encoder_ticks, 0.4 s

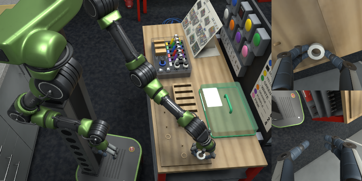R joints 3 -50 138 0 -108 0, 171 -226 957, 35 -2 -94, 94 -4 35, 40, tips 0 -29 145, 12 28 146, -12 28 146. L joints -33 35 42 -17 -40 -153, 621 -105 880, -2 1 -100, 97 -26 -3, 39, tips 0 28 145, 12 -28 146, -12 -28 147. Torso joints 768. Base. Camera 468 -673 2077, -18 60 -78, 98 21 -6
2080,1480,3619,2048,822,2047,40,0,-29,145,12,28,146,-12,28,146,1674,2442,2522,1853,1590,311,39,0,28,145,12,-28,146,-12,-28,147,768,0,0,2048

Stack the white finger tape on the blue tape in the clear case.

2078,1479,3619,2048,824,2049,40,0,-29,145,12,28,146,-12,28,146,1692,2339,2792,1878,1423,277,24,0,18,142,12,-18,145,-12,-18,145,768,0,0,2048
